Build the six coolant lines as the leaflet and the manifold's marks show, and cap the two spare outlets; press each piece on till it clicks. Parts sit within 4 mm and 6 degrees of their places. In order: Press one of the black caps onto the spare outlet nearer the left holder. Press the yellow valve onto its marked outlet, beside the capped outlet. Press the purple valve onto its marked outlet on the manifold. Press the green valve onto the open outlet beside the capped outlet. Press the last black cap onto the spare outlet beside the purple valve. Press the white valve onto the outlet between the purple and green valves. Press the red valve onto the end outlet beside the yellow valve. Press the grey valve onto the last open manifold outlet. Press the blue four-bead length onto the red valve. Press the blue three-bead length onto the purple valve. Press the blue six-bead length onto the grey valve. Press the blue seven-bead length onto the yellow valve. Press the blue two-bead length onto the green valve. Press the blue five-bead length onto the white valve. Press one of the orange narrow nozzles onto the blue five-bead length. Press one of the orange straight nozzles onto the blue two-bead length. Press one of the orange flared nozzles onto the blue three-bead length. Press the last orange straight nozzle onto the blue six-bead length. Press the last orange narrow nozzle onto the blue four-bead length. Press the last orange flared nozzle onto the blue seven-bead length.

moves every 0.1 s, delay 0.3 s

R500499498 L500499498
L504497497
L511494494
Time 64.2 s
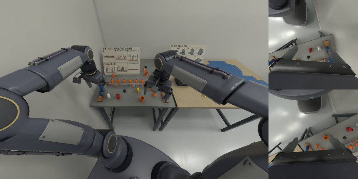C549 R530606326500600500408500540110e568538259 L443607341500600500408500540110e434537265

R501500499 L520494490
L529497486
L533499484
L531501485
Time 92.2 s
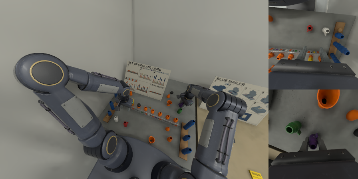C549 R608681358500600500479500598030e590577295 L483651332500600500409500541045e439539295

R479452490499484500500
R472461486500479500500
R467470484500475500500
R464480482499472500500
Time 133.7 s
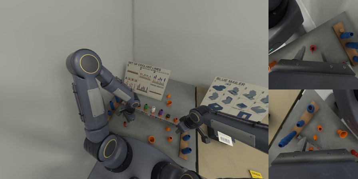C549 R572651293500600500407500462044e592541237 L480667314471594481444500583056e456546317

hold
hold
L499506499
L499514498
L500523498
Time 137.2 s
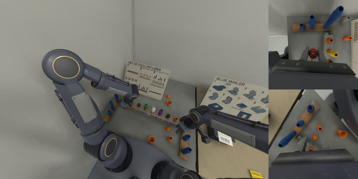C549 R572651293500600500407500462044e592541237 L479650341472594520560501580030e445541304

L502491520501531499500
L502491521500531500500
L502493521500531500500
L502495521500531500500
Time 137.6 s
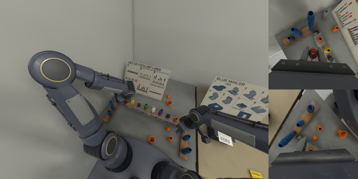C549 R572651293500600500407500462044e592541238 L480647350484594531589500546030e441540299

L502498519501530500500
L503502519501530500500
L502509516500527500500
L501515513500521500500
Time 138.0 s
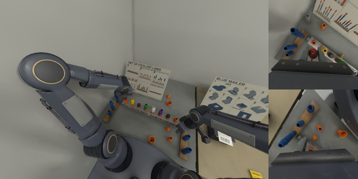C549 R572651293500600500407500462044e592541238 L481645359499594535600500503030e438540297

L501518507500513500500
L500516502500506500500
L500509500
L500502499
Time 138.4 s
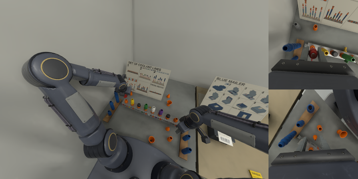C549 R572651293500600500407500462044e592541237 L482651365509594533596500472030e437543303

hold
hold
hold
L500518499
L500534500501500499500e505513528
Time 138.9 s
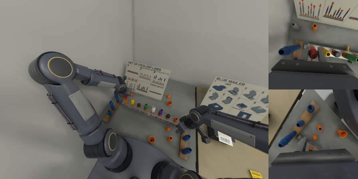C549 R572651293500600500407500462044e592541237 L482653366510594533595500470030e437543305

L500533500
L499519499
L499512498
L500510498
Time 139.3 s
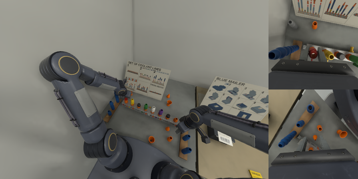C549 R572651293500600500407500462044e592541237 L482664366511594534595500470030e439548314

L500510498
L500513498499500500500
L500513498
hold
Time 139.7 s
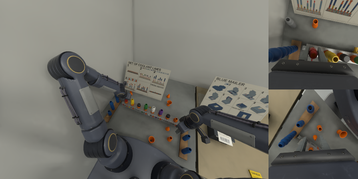C549 R572652293500600500407500462044e593541238 L482667366510593535595500470030e441549317

hold
hold
L500509499
L500512499
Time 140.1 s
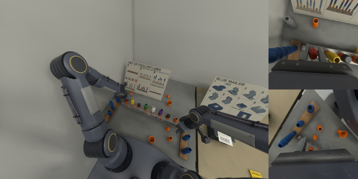C549 R572652293500600500407500462044e593541238 L482668366510593535595500470030e441549318

hold
hold
hold
hold
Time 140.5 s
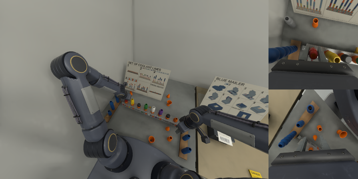C549 R572652293500600500407500462044e593541239 L482669367510593535595501470030e442549319

hold
L500508499
L500504499499500500500
L500501499
L500499499
L500497499
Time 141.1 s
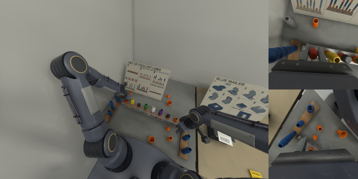C549 R572651293500600500407500462044e592541238 L482668366510593535595501470030e441549318

L500496499
hold
hold
L500499499
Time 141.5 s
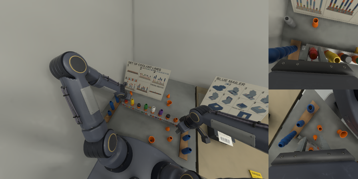C549 R572651293500600500407500462044e592541237 L482668366510593534595500470030e441549317

L500501499501500500515
hold
hold
hold
hold
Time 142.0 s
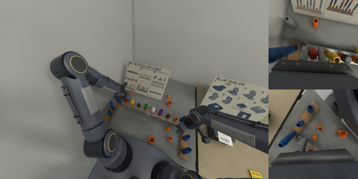C549 R572651293500600500407500462044e592541238 L482668366510593535595501470035e442549318

hold
R495495489 L499488499
R491491479 L499474500500498499500
R486491467 L498460502500494499500
R483494462 L496455505500489500500
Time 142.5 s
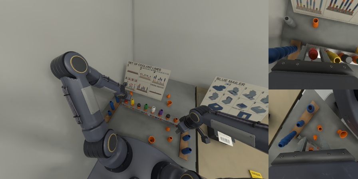C549 R572651293500600500407500462044e591540236 L482668366510593535595501470045e441548316

R485498466 L495459509499482500500
R490501476 L493469513499476500500
R495502488 L491482516500471500500
R498501496 L490494517500468500500
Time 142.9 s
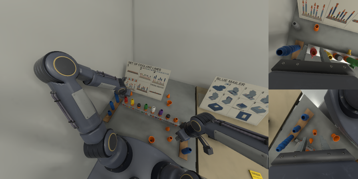C549 R566648279500600501407500462044e584537223 L480652368507593536598500482045e438543305

L490502517500468500500
L490507516500469500500
L489509515500469500500
L490510514500468500500
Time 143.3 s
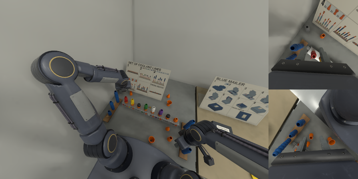C549 R564649275500600500407500462044e582537220 L477646375492594534597499525045e442544309

L490511514500468500500
L491511514500469500500
L491511513500469500500
L491511514500469501500
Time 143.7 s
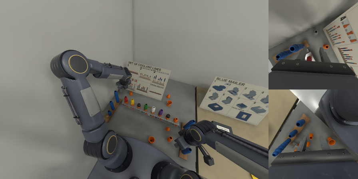C549 R564649275500600500407500462044e582537220 L473650381477594526575499566045e447548318

L491511514500469500500
L492512513500469500500
L492512513500469500500
L493512513500469500500
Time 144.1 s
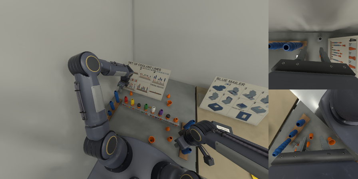C549 R564649275500600500407500462044e582537220 L469655388468594513537500593045e453555328

L492513514500468500500
L493513513500470500500
L494513511500474500500
L496513508501479500500
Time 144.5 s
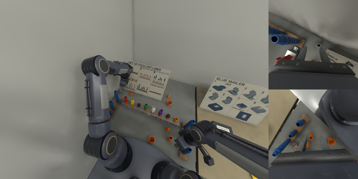C549 R564649275500600500407500462044e582537220 L465660394466594497491500600045e458565337

L497512505501486500500
L498510503500492500500
L499505501500497500500
hold
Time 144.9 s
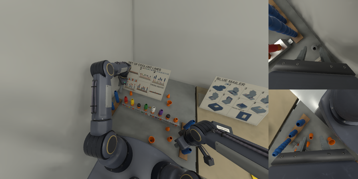C549 R564649275500600500407500462044e582537220 L463666398469594485456500590045e459573343

L500499499
hold
R500499499
hold
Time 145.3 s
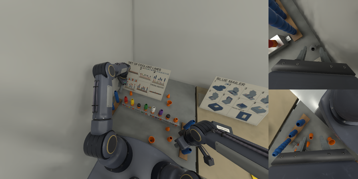C549 R564649275500600500407500462044e582537220 L463668399470594483452500588045e460575344

hold
hold
hold
L501498499
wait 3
L499511499500499500500
L499522498500499500460
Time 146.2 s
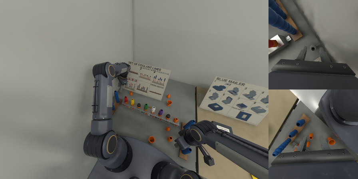C549 R564649275500600500407500462044e582537220 L463668399470594484452500588045e460575344

R500500499 L499520498500500500460
L500512499500500500460
L500504499
hold
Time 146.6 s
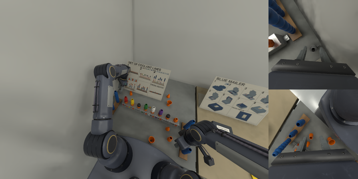C549 R564649275500600500407500462044e582537220 L463675399470594483452500588045e460578345

L500499499500500500466
hold
hold
hold
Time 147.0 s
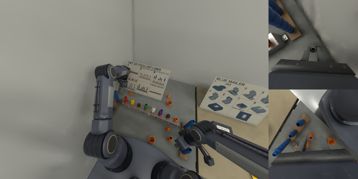C549 R564649275500600500407500462044e582537220 L463676399470594483452500588023e460579346

L500488498
L502475497500499500500
L507459495501497500500e497480489
L513451490500495500500
L522450484500492500500
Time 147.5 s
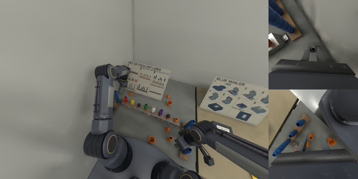C549 R564649274500600500407500462044e582537220 L463673399470594483451500587023e460576344

L529456478500489500500
L537465473500486500500
L541474470499484500500
L544482468499483500500
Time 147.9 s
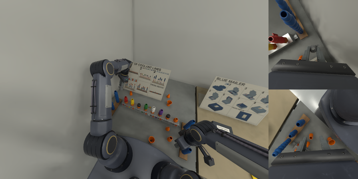C549 R564648275500600500407500462044e582537220 L470654394472594481444500583023e461565337

L546487466499482500500
L546492466500482500500
L547496466500481500500
L548497466500481500500
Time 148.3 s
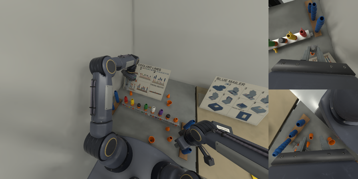C549 R564649275500600500407500462044e582537220 L488643381477594474426500567023e467559332

L547497466500482499500
L547497466500482499500
L546496467499481499500
L547497467499481500500
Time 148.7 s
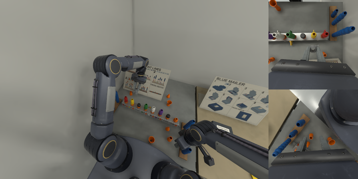C549 R564649275500600500407500462044e582537220 L509642367484594469410499544023e473556328

L548497466500481500500
L548497466500482500500
L547496467500482499500
L547497467500481499500
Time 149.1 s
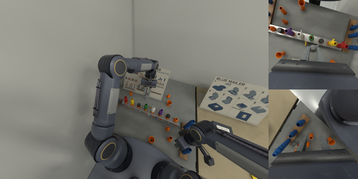C549 R564649275500600500407500462044e582537220 L529641353493594466402499518023e481554324

L547497467500481499500
L547499468500482500500
L548501468500482500500
L546506468500482499500
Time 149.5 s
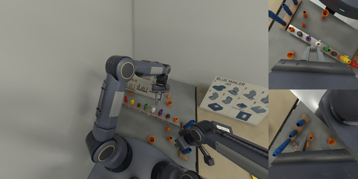C549 R564649275500600500407500462044e582537220 L549640339503594465400500491023e489553319

L544511469501482499500
L536518475501485499500
L528523481500489499500
L515522490500494499500
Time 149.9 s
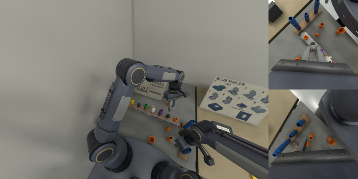C549 R564649275500600500407500462044e582537220 L570641326512594467406500465023e500554313

L506518495500497500500
L500510498
hold
hold
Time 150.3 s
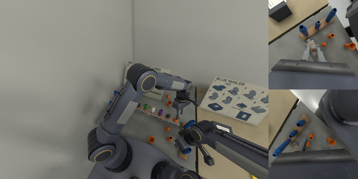C549 R564649275500600500407500462044e582537220 L580651319517594470412500452023e507558311

hold
hold
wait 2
L498499500
hold
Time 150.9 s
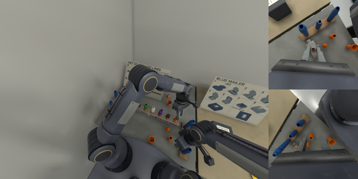C549 R564649275500600500407500462044e582537220 L580652319517594470412500452023e507558311

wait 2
L498505500
L498511501500502500500
L498514501
L499513501
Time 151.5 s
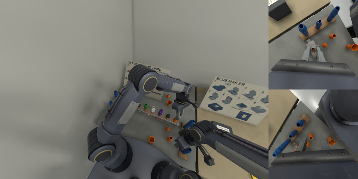C549 R564649275500600500407500462044e582537220 L580653319517594470412500452023e507558312

L498513500e501507507
L498512499
L498511499
L498514499
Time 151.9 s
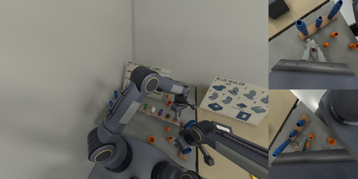C549 R564649275500600500407500462044e582537220 L580659319516594469412500453023e509561314

L498514500
hold
hold
L498509500
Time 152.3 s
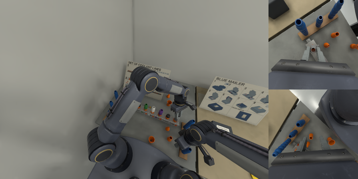C549 R564649275500600500407500462044e582537221 L581659320517594469412500453023e509562315

L498505499501500500500
L498502499
L498499499
L499497499
L499496500
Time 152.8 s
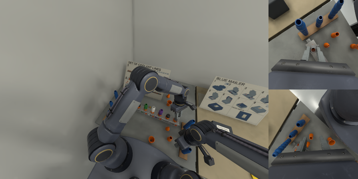C549 R564648275500600500407500462044e582537220 L580659319517594469412501453023e509561315

L499496500500500500500
hold
hold
L499499500
L498502500500500500520
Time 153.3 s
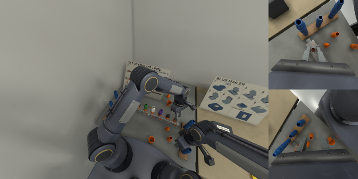C549 R564648275500600500407500462044e581537219 L580659319516594470412500453023e508561314

hold
hold
hold
hold
L499500499
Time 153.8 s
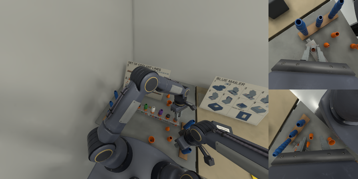C549 R564648275500600500407500462044e582537220 L580660319516594470412500453038e509562314

hold
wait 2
R503498498501496500511 L497489499
R509497497503491501500 L492477499500501500500
R516501495505486502500 L481467500501503500500
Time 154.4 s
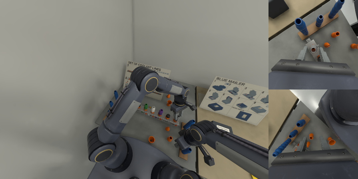C549 R564648275500600500407500462044e582537220 L580660319516594470412500453043e509562314

R520506494506482504500 L468466501502506501500
R522510494507480504500 L457472502503508501500
R522511494507480504500 L450482502503509502500
R519511494505482504500 L446489502503510502500
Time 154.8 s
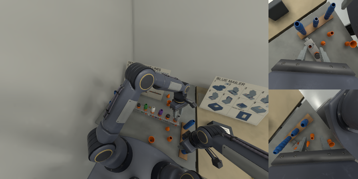C549 R571649273495600506416499445055e577536214 L573648320515594470410501457043e501554312

R515510495504485503500 L446495503504510502500
R511509496503489502500 L445499503504510502500
R506506497501494501500 L445501502504511501500
R502503498 L444502503504511501500
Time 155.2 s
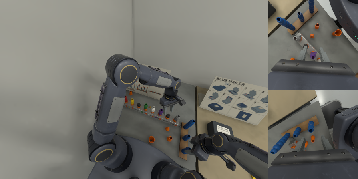C549 R579654271486598512433500426055e578536215 L551643321509596474405501470043e485545309

L445503502504510501500
L445503502504510501500
L445503503504510501500
L446503503504510501500
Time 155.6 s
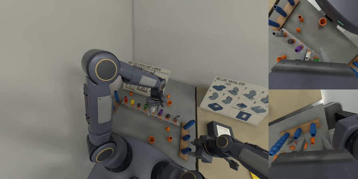C549 R581656270485598512437500422055e580536217 L528644322504598479401501485043e470540305

L446503503504510501500
L447502502504510501500
L446503502504511501500
L447503502504510500500
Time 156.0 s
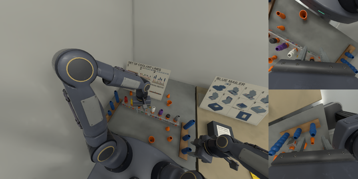C549 R581656270485598512437500422055e580536217 L506645324501599484400501500043e455537299

L446503503504510500500
L448503503504510500500
L447503503504510500500
L448503503504510500500
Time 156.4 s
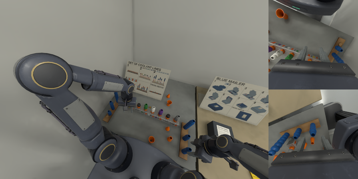C549 R581656270485598512437500422055e580536217 L483647325499599490401501515043e442536290

L448503503504510499500
L451504503504509499500
L457505502504508500500
L467506502503506500500
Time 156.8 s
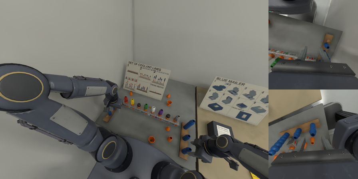C549 R581656270485598512437500422055e580536217 L460648326500600496405501530043e433537278

L477506502502504500500
L488503501
L496500500500501501500
hold
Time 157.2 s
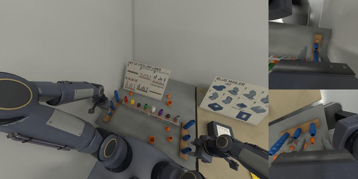C549 R581656270485598512437500422055e580536217 L446651327501600500408501539043e432537273

hold
hold
hold
R500500500 L501500499
L502501499
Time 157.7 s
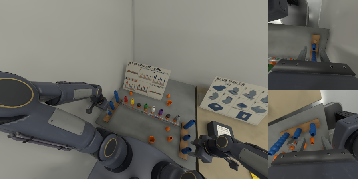C549 R581656270485598512437500422055e580536217 L445651327500600500408500540043e432537273

hold
R500500500
L500499500
hold
R500504499
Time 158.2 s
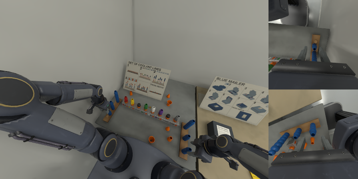C549 R581656271485598512437500422055e580536217 L445651327500600500408500540043e433537274

R501512499501499500500
R501522499
R501530499
R500531499
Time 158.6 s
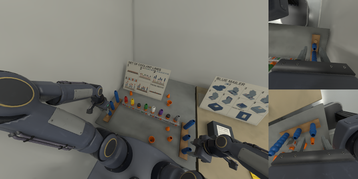C549 R581659271485598512438500422055e582537219 L445651327500600500408500540043e433537274

R499527499
R499518499500500500460
R500510499500500500460
R501504500500500500460
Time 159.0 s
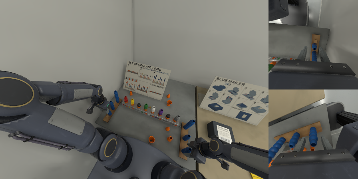C549 R581671270484598513438500422055e594542233 L445651327500600500408500540043e432537274

hold
R500500499500501500460
R499500499500500500467
hold
